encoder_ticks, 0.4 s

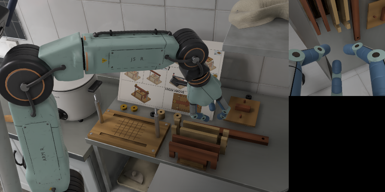R joints 34 -11 101 10 60 -8, 379 -213 221, 30 -15 -94, 83 -44 34, 27, tips 0 -21 146, 19 11 146, -19 11 146. Torso joints 123. Base. Camera -167 -479 774, 56 54 -63, 64 -76 -9
2438,1923,3199,2164,2736,1956,27,0,-21,146,19,11,146,-19,11,146,123,0,0,2048

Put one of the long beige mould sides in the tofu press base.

2360,1950,3232,2142,2691,1831,27,0,-22,147,18,10,147,-18,10,147,123,0,0,2048
